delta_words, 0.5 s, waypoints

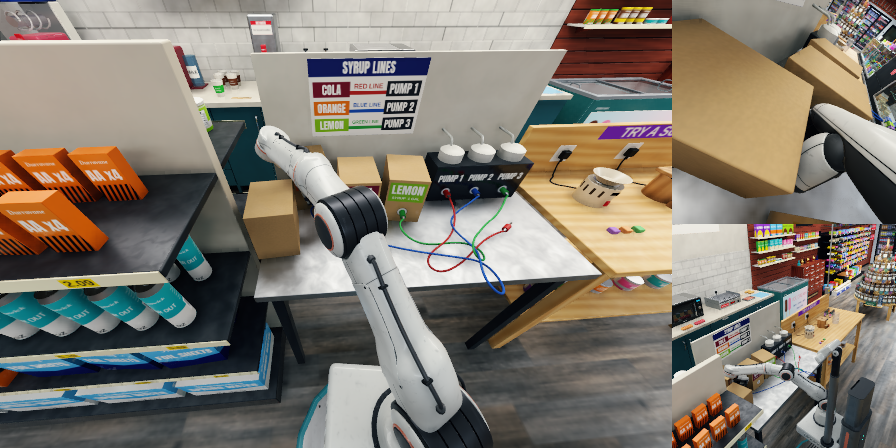R -84 560 695, -11 99 10, 98 9 18, 12, tips 20 49 176, 34 84 178, 10 80 179, -14 60 80, -31 60 72. Base. Camera 622, 0 70 71, 100 0 0

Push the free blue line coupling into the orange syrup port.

R right 3 up 17 near 8 tipaway 0 open 10t501494500i500507500m499511499r500497511l501497507 B500500500
